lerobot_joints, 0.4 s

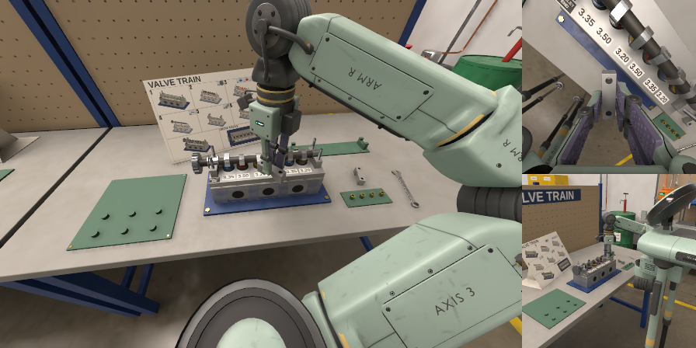R joints 81 113 -53 118 -50 108 7, 534 -71 192, 0 0 -100, 69 -72 0, 19. Torso joints 587. Base. Head -7 45. Camera 237 -10 460, 70 -9 -70, -12 -99 0
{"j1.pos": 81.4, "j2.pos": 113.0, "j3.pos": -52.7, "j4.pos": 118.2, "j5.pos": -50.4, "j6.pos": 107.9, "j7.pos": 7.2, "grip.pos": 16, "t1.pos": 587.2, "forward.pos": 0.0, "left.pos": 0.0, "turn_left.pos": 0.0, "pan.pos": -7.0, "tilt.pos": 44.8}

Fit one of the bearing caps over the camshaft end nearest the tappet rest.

{"j1.pos": 70.7, "j2.pos": 119.0, "j3.pos": -56.1, "j4.pos": 110.1, "j5.pos": -49.7, "j6.pos": 106.9, "j7.pos": 29.0, "grip.pos": 12, "t1.pos": 587.0, "forward.pos": -0.1, "left.pos": -0.1, "turn_left.pos": 0.0, "pan.pos": -6.9, "tilt.pos": 44.7}
